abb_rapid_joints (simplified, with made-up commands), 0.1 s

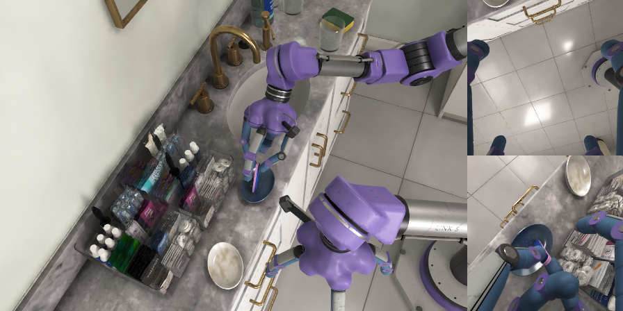R joints 32 25 84 79 -106 84, 740 -350 99, 47 36 -81, 65 -75 4, 5, tips 0 -12 179, 72 0 179, 0 13 179, 26 0 113. L joints 71 -23 39 49 -144 143, 737 -15 201, 0 0 -100, -38 -92 0, 195, tips 0 110 179, 110 0 179, 0 -110 179, -110 0 179. Camera 922 165 1002, -12 -53 -84, -92 38 -10
T_ROB_R: MoveAbsJ [31.7,24.9,83.9,79.5,-105.8,83.7], v10, fine, tool0;
T_ROB_R: g_MoveTo 5.4;
T_ROB_R: Set_thumb [0.0,-12.2,178.8];
T_ROB_R: Set_index [72.2,0.0,178.9];
T_ROB_R: Set_middle [0.0,12.8,179.1];
T_ROB_R: Set_ring [25.9,0.0,113.4];
T_ROB_L: MoveAbsJ [71.1,-22.8,38.6,49.1,-143.8,143.4], v10, fine, tool0;
T_ROB_L: g_MoveTo 195.4;
T_ROB_L: Set_thumb [0.0,109.8,178.8];
T_ROB_L: Set_index [109.9,0.0,178.8];
T_ROB_L: Set_middle [0.0,-109.9,178.8];
T_ROB_L: Set_ring [-109.9,0.0,178.8];

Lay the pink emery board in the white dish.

T_ROB_R: MoveAbsJ [29.2,26.1,86.6,78.4,-105.7,79.5], v150, fine, tool0;
T_ROB_R: g_MoveTo 5.5;
T_ROB_R: Set_thumb [0.0,-12.0,178.8];
T_ROB_R: Set_index [72.5,0.0,178.7];
T_ROB_R: Set_middle [0.0,12.7,179.0];
T_ROB_R: Set_ring [26.2,0.0,113.8];
